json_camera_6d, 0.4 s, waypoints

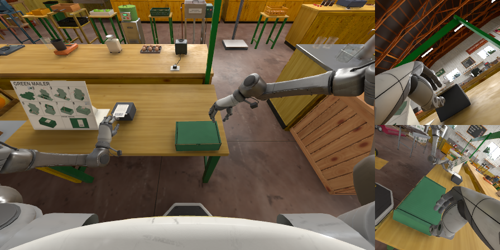R 174 -30 685, -1 67 74, -100 -6 3, 39, tips 14 23 134, 25 79 136, 6 79 136, -11 79 131. L -429 -16 760, 0 -45 89, 0 89 45, 25, tips 15 -30 134, 25 -71 135, 7 -72 135, -12 -72 131. Base. Head 0 52. Camera 1464, 0 -62 -79
{"right": {"position": [0.174, -0.030, 0.685], "rotation": [-0.063, 0.740, -0.670, -0.998, -0.056, 0.033], "gripper": 0.039, "thumb": [0.014, 0.023, 0.134], "index": [0.025, 0.079, 0.136], "middle": [0.006, 0.079, 0.136], "ring": [-0.011, 0.079, 0.131]}, "left": {"position": [-0.429, -0.016, 0.760], "rotation": [1.000, -0.002, 0.004, 0.000, 0.893, 0.450], "gripper": 0.025, "thumb": [0.015, -0.030, 0.134], "index": [0.025, -0.071, 0.135], "middle": [0.007, -0.072, 0.135], "ring": [-0.012, -0.072, 0.131]}, "base": [0.000, 0.000, 0.000], "head": [0.001, 0.899]}

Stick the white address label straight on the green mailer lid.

{"right": {"position": [0.174, -0.030, 0.685], "rotation": [-0.063, 0.740, -0.669, -0.998, -0.056, 0.032], "gripper": 0.039, "thumb": [0.014, 0.024, 0.134], "index": [0.025, 0.078, 0.136], "middle": [0.006, 0.079, 0.135], "ring": [-0.011, 0.079, 0.131]}, "left": {"position": [-0.433, -0.055, 0.787], "rotation": [1.000, 0.004, -0.002, -0.003, 0.893, 0.449], "gripper": 0.026, "thumb": [0.015, -0.030, 0.134], "index": [0.025, -0.072, 0.135], "middle": [0.007, -0.072, 0.136], "ring": [-0.012, -0.072, 0.131]}, "base": [0.000, 0.000, 0.000], "head": [0.003, 0.899]}
